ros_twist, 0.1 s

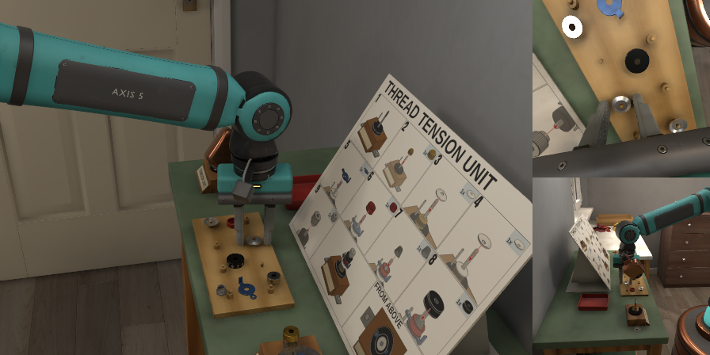R 588 295 25, 0 0 -100, -99 -13 0, 32. Camera 664 -532 616, -6 86 -50, 100 8 2

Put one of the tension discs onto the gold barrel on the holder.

twist: {linear: {x: 0.000, y: 0.003, z: -0.001}, angular: {x: 0.00, y: 0.00, z: 0.00}}
gripper: {position: 0.021}
